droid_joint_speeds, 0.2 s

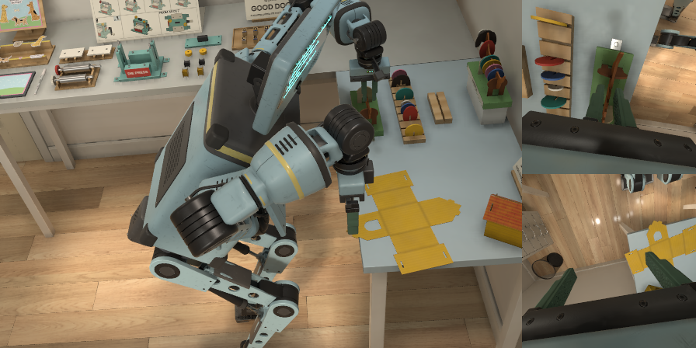R joints 49 136 21 108 -34 102 -153, 328 -354 327, 0 0 -100, 0 100 0, 110. L joints 154 57 -99 121 -70 94 -27, 434 253 116, 0 -1 -100, -100 2 -1, 16. Torso joints 261. Base. Camera 271 -1170 1268, -10 70 -71, 99 2 -12

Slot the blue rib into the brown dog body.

[0.00, 0.00, 0.00, 0.01, 0.00, -0.01, 0.00, 0.00, 0.12, -0.13, 0.14, -0.40, 0.17, 0.26, -0.92, 0.85, 0.003, 0.000, 0.000, 0.00]
